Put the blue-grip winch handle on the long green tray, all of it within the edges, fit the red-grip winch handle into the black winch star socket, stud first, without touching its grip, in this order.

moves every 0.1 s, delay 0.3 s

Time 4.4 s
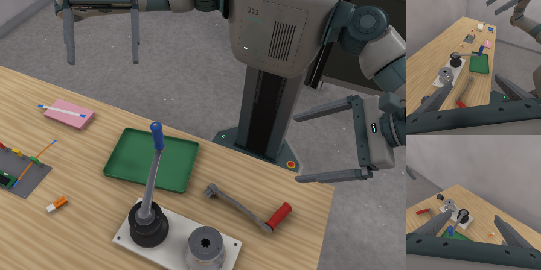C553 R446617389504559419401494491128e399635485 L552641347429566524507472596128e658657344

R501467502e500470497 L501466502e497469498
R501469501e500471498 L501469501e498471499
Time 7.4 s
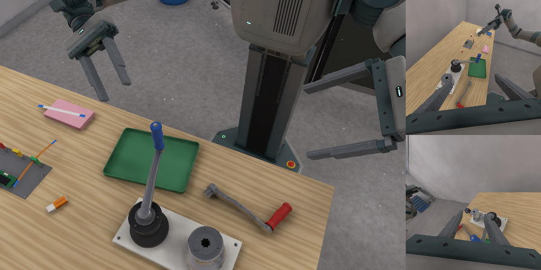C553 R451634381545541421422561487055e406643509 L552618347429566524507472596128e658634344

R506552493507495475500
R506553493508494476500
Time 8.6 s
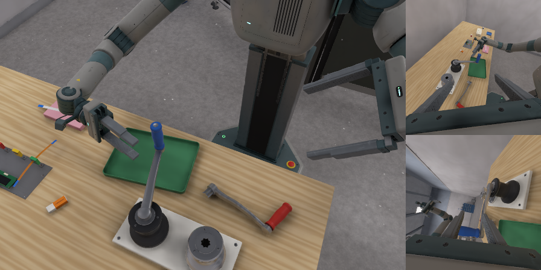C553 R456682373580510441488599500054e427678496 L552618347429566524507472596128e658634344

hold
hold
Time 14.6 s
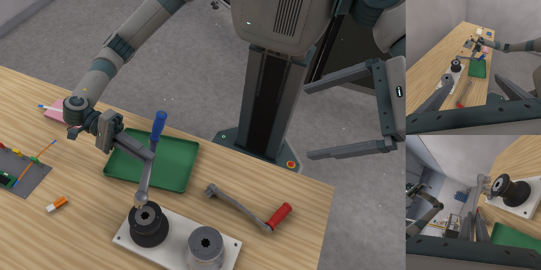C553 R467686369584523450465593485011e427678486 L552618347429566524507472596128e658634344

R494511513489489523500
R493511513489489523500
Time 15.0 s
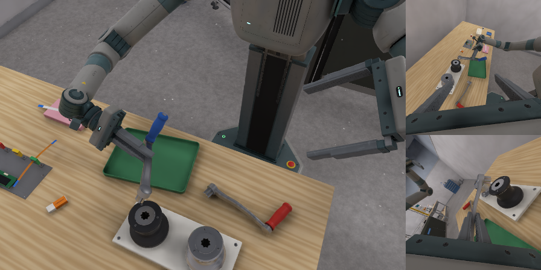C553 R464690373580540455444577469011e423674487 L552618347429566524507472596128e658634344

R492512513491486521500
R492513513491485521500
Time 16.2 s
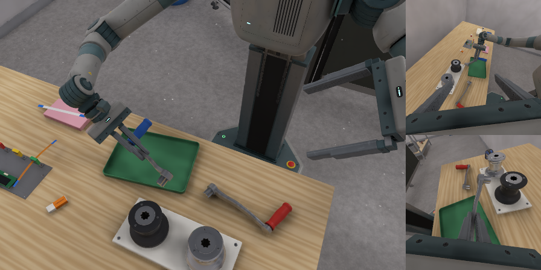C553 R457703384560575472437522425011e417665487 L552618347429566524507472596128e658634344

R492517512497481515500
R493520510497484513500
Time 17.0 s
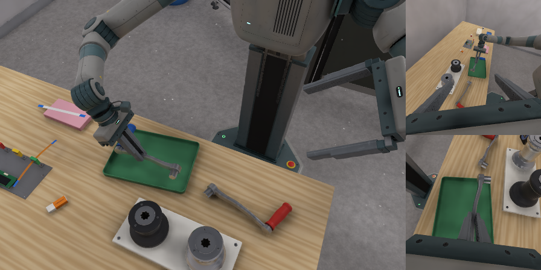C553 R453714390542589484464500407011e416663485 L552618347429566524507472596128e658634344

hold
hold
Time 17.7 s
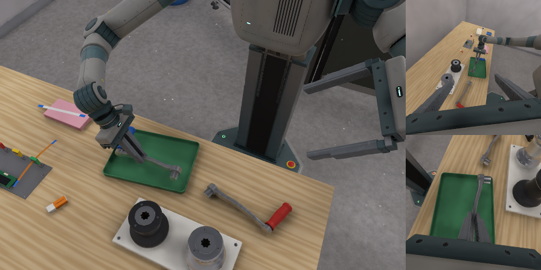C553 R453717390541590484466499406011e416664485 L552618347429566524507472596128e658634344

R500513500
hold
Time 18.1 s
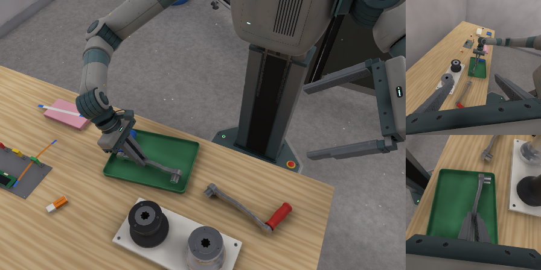C553 R453724390541590485466500406011e418667485 L552618347429566524507472596128e658634344

R501500501500500500500
hold
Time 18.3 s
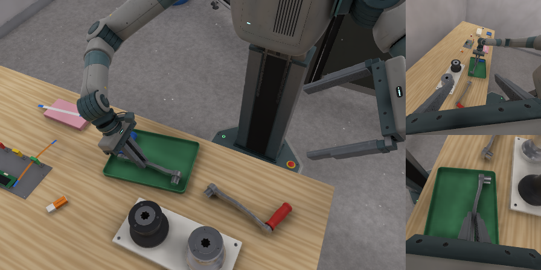C553 R453725390541590485466500406011e418667485 L552618347429566524507472596128e658634344

hold
R500498501
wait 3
R500499501500500500524
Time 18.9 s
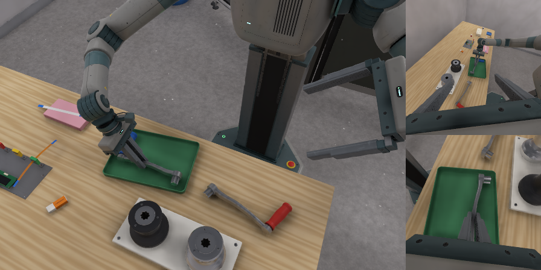C553 R453725390541590485466500406011e418667485 L552618347429566524507472596128e658634344

hold
hold
hold
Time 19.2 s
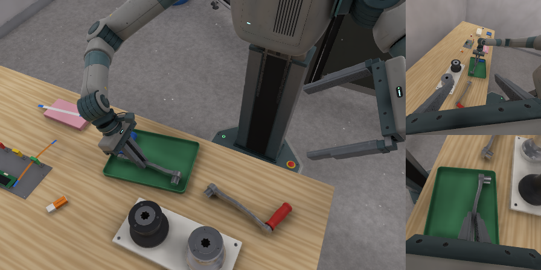C553 R453725390541590485466500406014e418667485 L552618347429566524507472596128e658634344

hold
hold
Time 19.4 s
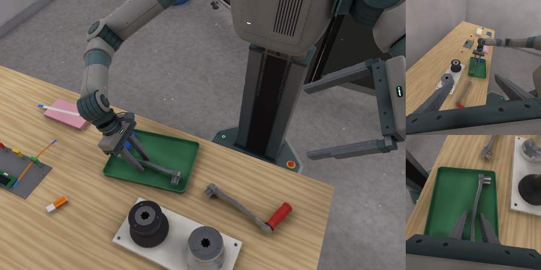C553 R453725390541590485466500406035e418667485 L552618347429566524507472596128e658634344

R498494502 L499506501499501500500
R495488503 L498515501497503499500
R489475505 L495531500495507498500
R483463507500500500507 L493545500493510497496
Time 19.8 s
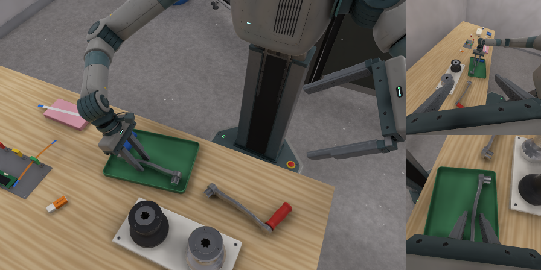C553 R453725390541590485466500406035e418667485 L552618347429566524507472596128e658634344

R477452510 L491559499492512496500
R472445513500500500512 L490567499490514496471
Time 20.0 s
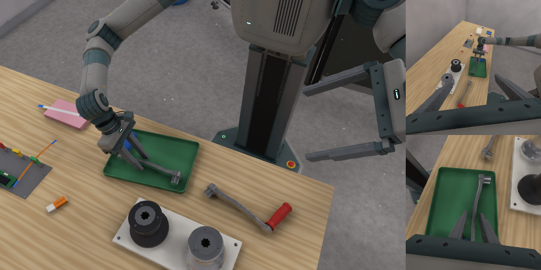C553 R452723391541590486466500406035e417666485 L552621347429566524508473596128e658635344

R469440516 L489572499490514496500
R466438519500500500511 L489574499490515496467
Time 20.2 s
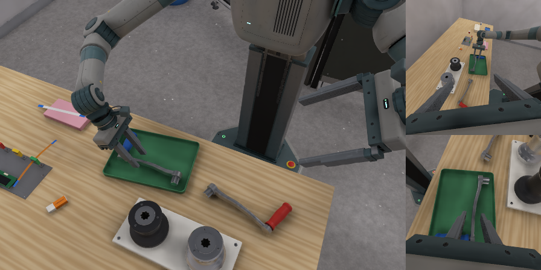C553 R448716392541590485465500406042e415662486 L550630347433569526515478596124e657640345

R465439520 L489574498490515495500
R467443520500500500504 L490575498490515495490
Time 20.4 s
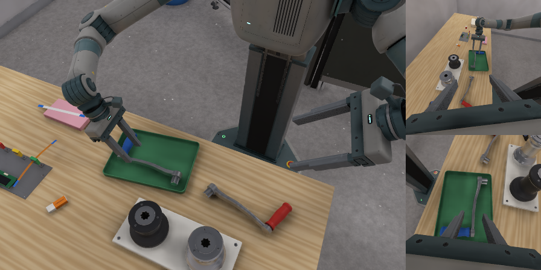C553 R445710393541590485465500406054e413660487 L549638346435571527520481596095e656642346

R472452516 L490575498491515495500
R479464513 L490575498491515496500
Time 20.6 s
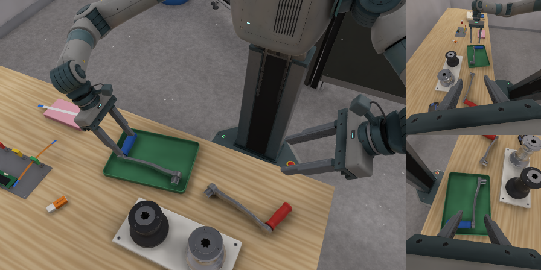C553 R440700396540590485465500406065e410655489 L547649346439574529527485595063e655647347

R488478508 L490574498492515496500
L491575498492515497500
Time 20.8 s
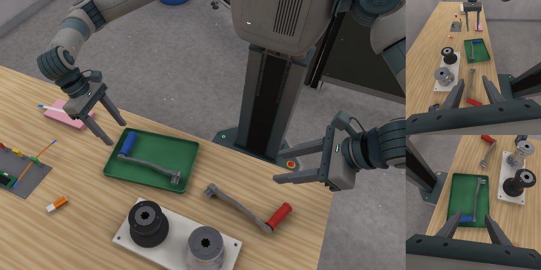C553 R435692399540590485465500406069e408649492 L545660346443577530534489593055e653652349

L491574499492515497500
L491574498493515497500
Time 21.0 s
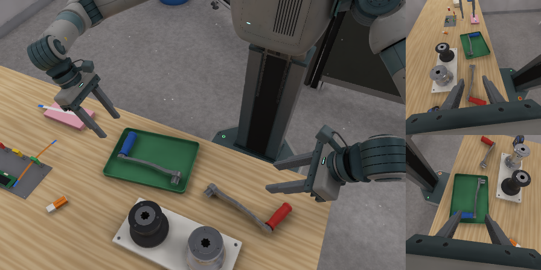C553 R431686401540590485465500406069e406646493 L544672345447579531542492591055e651656350

L491571499493515497500
L492566498494514497500
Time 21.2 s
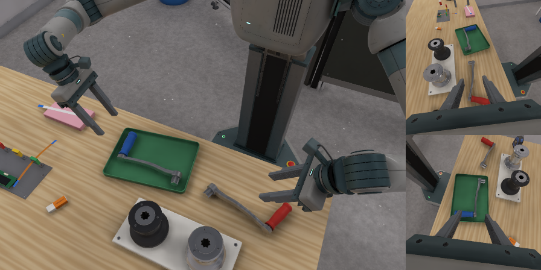C553 R430685401540590485465500406069e406644494 L542683345451581532549495587055e649660352

L494553499495511497500e481518507
L496539499496508498500
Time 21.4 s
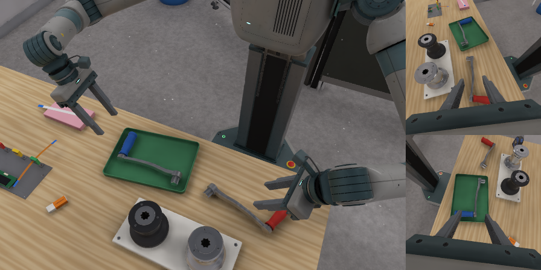C553 R430685401540590485465500406069e405644494 L540695344455583533556497583055e646664353

L498523500
hold
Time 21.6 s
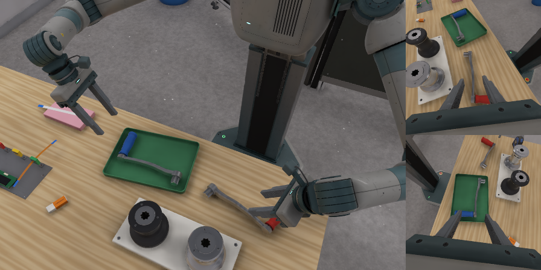C553 R430685401540590485465500406069e405644494 L539707344459585534563499578055e642668355

hold
hold
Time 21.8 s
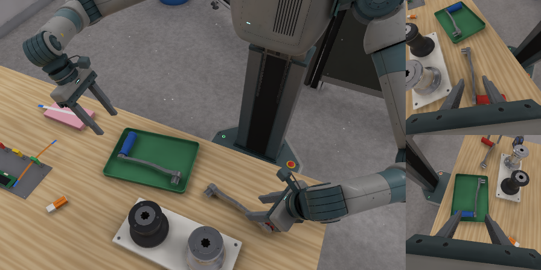C553 R430685401540590485465500406069e406644494 L538712344461586534565499576055e640670356

L501500501
hold
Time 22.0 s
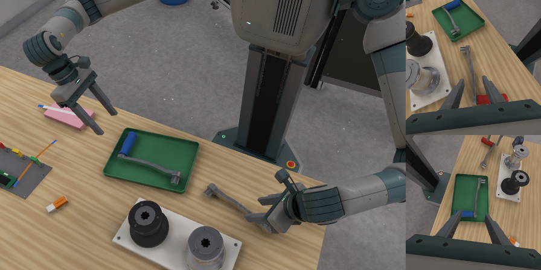C553 R430685401540590485465500406069e406644494 L538713344462586534566500575055e640671356

hold
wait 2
R501498500 L502498501
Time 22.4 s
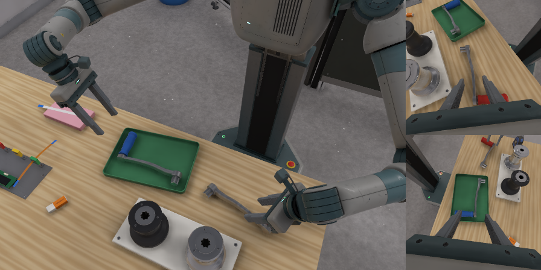C553 R430685401540590485465500406069e406644494 L538713344462586534566500575055e640671356

hold
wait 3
L498505503500500500497
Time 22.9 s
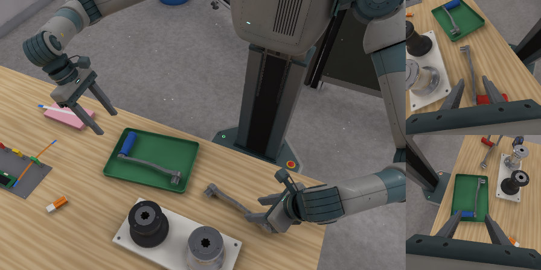C553 R430685401540590485465500406069e405644494 L538713344462586534566500575055e640671356

L495513505500500500489
L490524509
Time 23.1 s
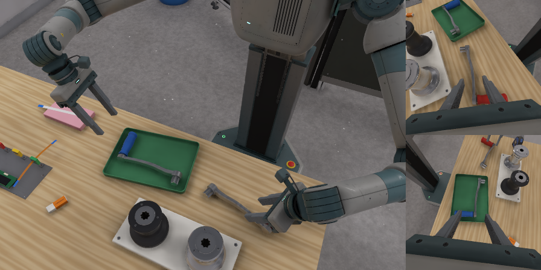C553 R430684401540590485465500406069e405644494 L538713344462586534566500575055e640670356

L486531512500500500496
L486531512
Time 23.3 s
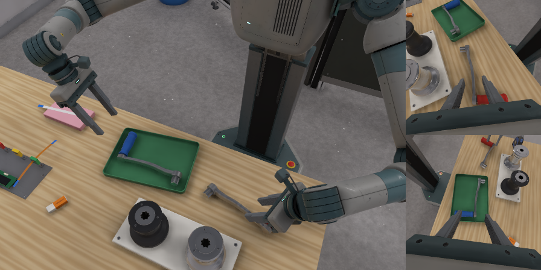C553 R430684401540590485465500406069e406644494 L538714344462586534566500575044e640671356

L488527510
L493517507
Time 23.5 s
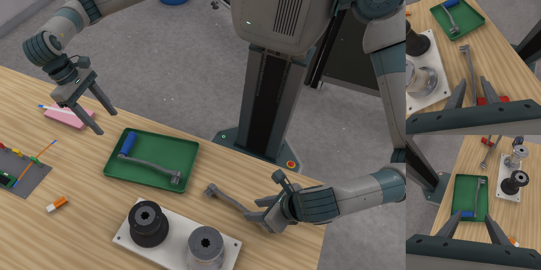C553 R430684401540590485465500406069e406644494 L536718346462586534566500575040e639673357

R502499501
L499503502
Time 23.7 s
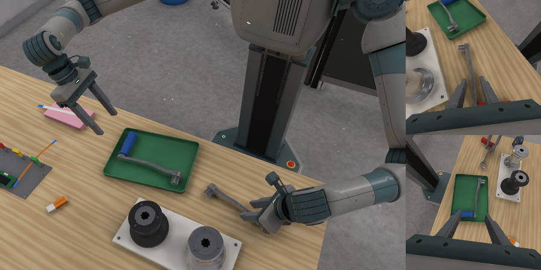C553 R430685401540590485465500406069e406644494 L534722347462586534566499575040e638674358

L500501501499500500460
hold
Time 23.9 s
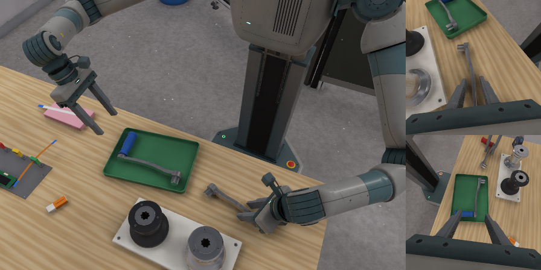C553 R430685401540590485465500406069e406644494 L533725348462586534566500575040e636676359

hold
hold
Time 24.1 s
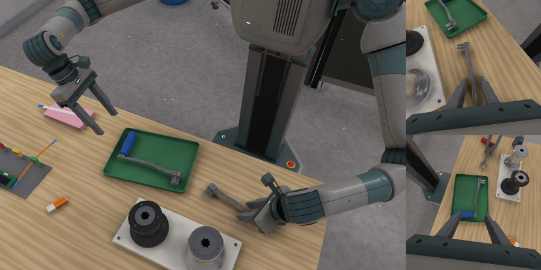C553 R430685401540590485465500406069e405644494 L532725348462586534566500575038e636676359

hold
hold
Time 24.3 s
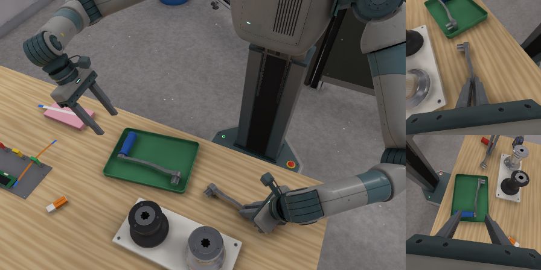C553 R430685401540590485465500406069e406644494 L532725348462586533566500575012e636676359

L501492501
L501484501
L501470501
L501460500
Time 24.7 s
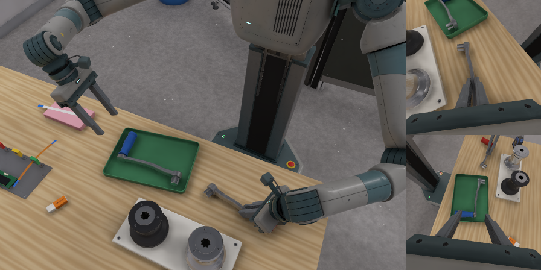C553 R430685401540590485465500406069e406644494 L532725348462586533566500575012e636676360

L501458500501500501500
L501464500
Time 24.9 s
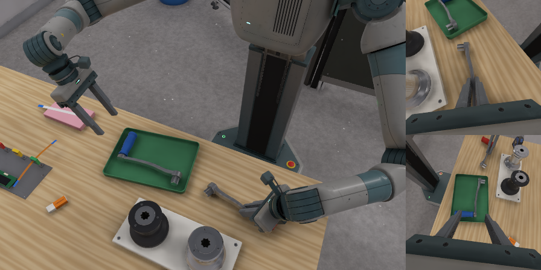C553 R430685401540590485465500406069e406644494 L532724348462586533566500575012e636676359

L501476500
hold
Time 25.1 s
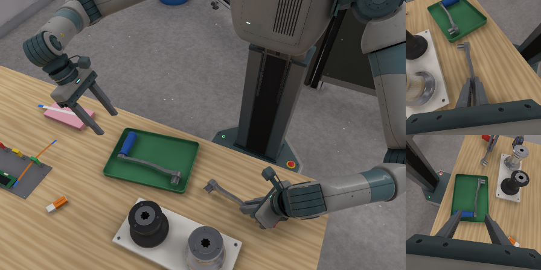C553 R430685401540590485465500406069e405644494 L532716348462586533566500575012e636673357

hold
hold
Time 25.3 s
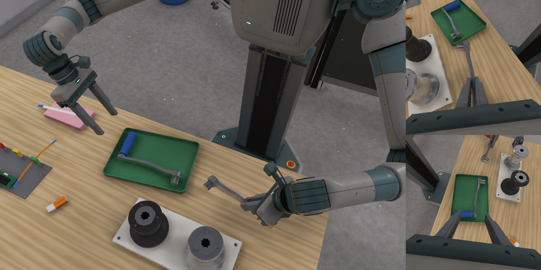C553 R430685401540590485465500406069e405644494 L532712348462586533566500575012e636672356

hold
L499496501501498501500
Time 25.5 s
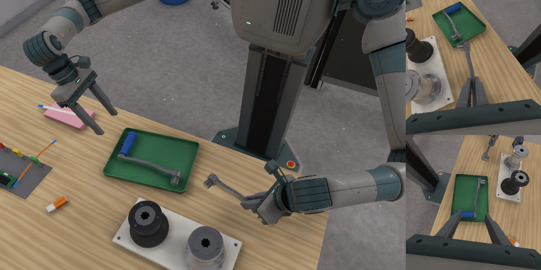C553 R430685401540590485465500406069e405644494 L532711348462586533566500575012e636671355

L497494502503495501500
L492491502507491501500
L488488503510487502500
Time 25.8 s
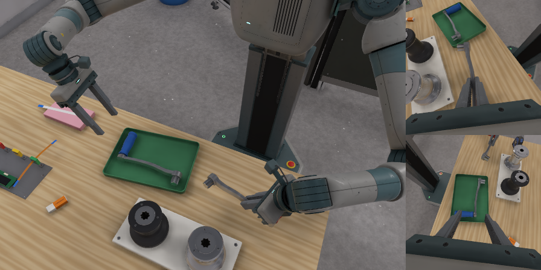C553 R430685401540590485465500406069e405644494 L532710348462586534566500575012e636671355

L484484503513483503500e492510505
L481482503514481503500
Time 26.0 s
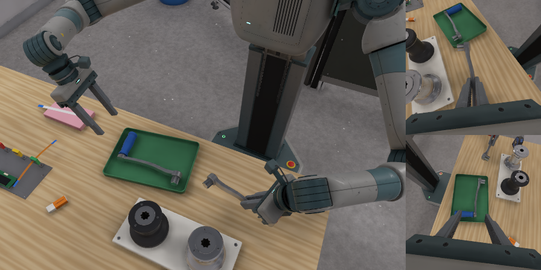C553 R430685401540590485465500406069e405644494 L532710348461586533565500576012e636671355

L480481503515480503500
L479481503516480503500
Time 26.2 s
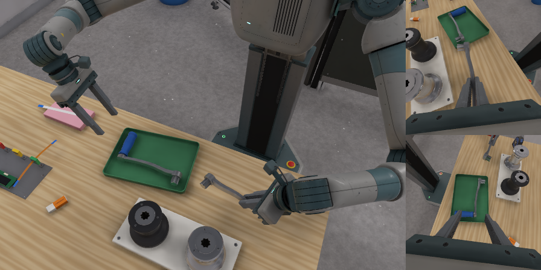C553 R430685401540590485465500406069e405644494 L530709349458584535560497580012e636672355

L480481503517481503500
L480481503518481503500
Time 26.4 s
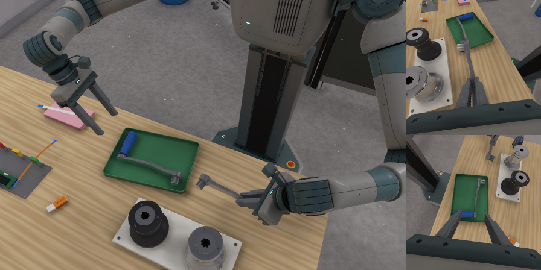C553 R430685401540590485465500406069e405644494 L528706349454581536552492585012e635674356

L480481503518481503500
L480481503519482502500
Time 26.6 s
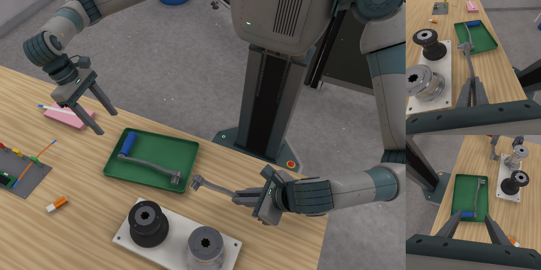C553 R430685401540590485465500406069e405644494 L523703349447576538541483590012e633676358

L480482504520482502500
L480482503520483502500
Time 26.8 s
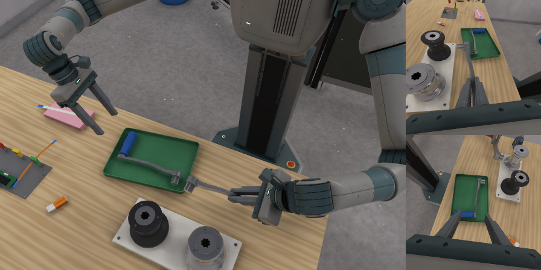C553 R430685401540590485465500406069e405644494 L521701350444573539534477591012e633676358

L480483503520483502500
L480482503521484503500
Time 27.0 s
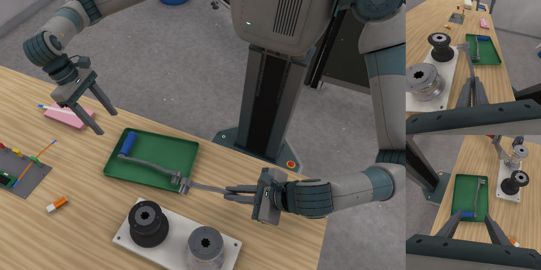C553 R430685401540590485465500406069e405644494 L517698350438567540523467591012e631678360

L480483503521485502500
L481483503522485502500
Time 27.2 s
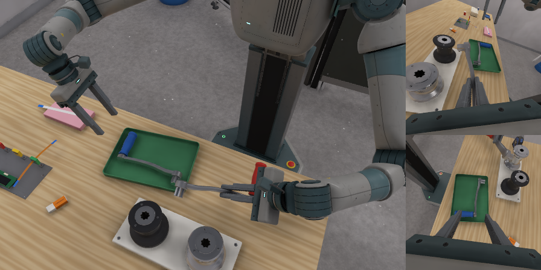C553 R430685401540590485465500406069e405644494 L515696351435564541517459590012e631679360

L480483503522486502500
L481483502522486502500
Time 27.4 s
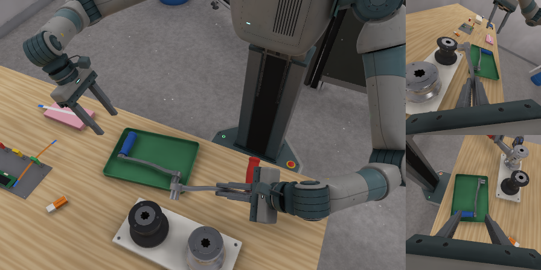C553 R430685401540590485465500406069e405644494 L511693351430557542508448585012e629682362

L481483503523487502500
L481483502523488502500e485513512
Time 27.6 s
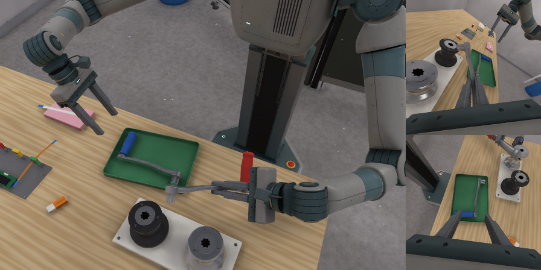C553 R430685401540590485465500406069e405644494 L508691351427553542504441581012e628682363

L481484503524489502500
L481484503524489503500
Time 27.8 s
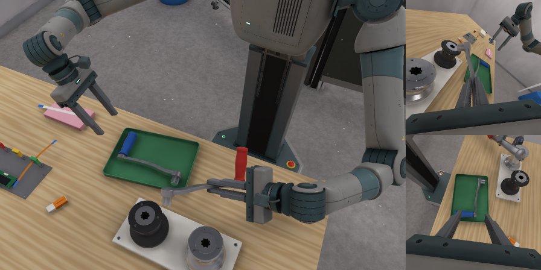C553 R430685401540590485465500406069e405644494 L505689352423548543498432573012e626684364

L481485502524490502500
L481485502524490502500
